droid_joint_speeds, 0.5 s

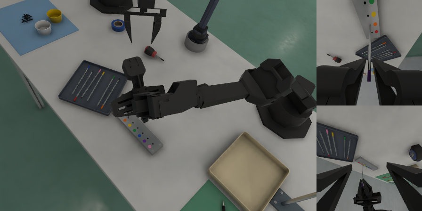R joints 63 2 106 -17 40 28, 306 -72 169, 41 40 -82, -70 71 -1, 66. L joints 32 51 36 40 86 -82, 492 45 133, -25 -60 -76, 92 -40 2, 13. Camera 785 295 713, -48 -25 -84, -63 77 14

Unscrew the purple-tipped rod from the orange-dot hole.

[0.00, 0.00, 0.00, 0.00, 0.00, 0.00, 0.00, 0.09, -0.50, 0.95, -0.15, -0.91, 0.60, 1.00]
